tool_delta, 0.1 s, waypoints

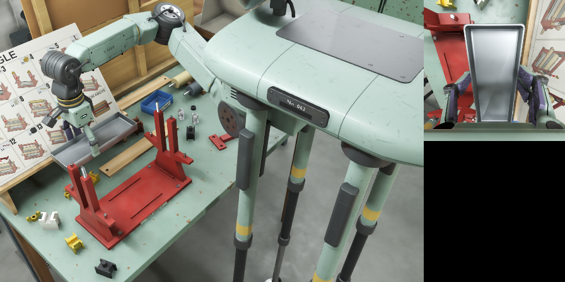R -351 760 824, 1 100 0, -75 1 66, 86. Base. Camera 928, 0 67 74, 100 0 0

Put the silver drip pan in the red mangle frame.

R501502512499501499491 B500500500
